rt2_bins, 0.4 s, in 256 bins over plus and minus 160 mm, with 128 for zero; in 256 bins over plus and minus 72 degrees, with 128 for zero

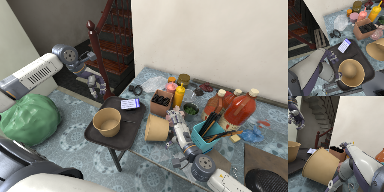R 476 94 103, 29 69 -66, 73 29 62, 96, tips 15 -35 107, 21 129 107, 3 129 109, -13 130 106, -31 123 86. L 446 442 213, -34 -37 -86, -90 -13 41, 40, tips 15 -19 124, 23 -74 125, 6 -74 125, -10 -40 66, -21 -39 59. Camera 122 36 688, 62 31 -72, 45 -89 0

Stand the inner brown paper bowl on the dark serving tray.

0 123 117 192 128 128 128 0 128 128 128 128 128 128 128 128 128 128 128 128 128 128 128 122 140 146 117 127 128 148 128 128 128 128 128 128 128 128 128 128 128 128 128 128 128
